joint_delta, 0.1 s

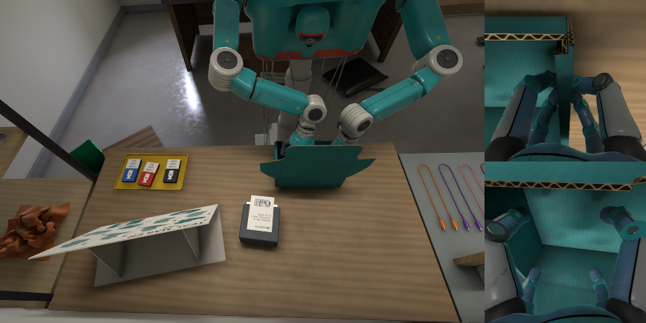R joints 75 21 -89 84 59 -80 43, 486 -76 60, 30 -19 -93, 73 67 9, 100, tips 0 -57 123, 57 0 123, 0 57 123, -58 0 123. L joints 63 25 -73 80 62 -78 20, 483 82 37, 11 -1 -99, -67 73 -8, 10, tips 0 11 121, 12 0 122, 0 -12 123, -12 0 122. Torso joints 506. Base. Camera 935 -213 810, -52 -6 -85, 0 100 -7

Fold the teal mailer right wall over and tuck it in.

R504519530500558493461501t500500500i500500500m500500500r500500500 L499497497491500502493490t500479485i466500470m500535470r534500471
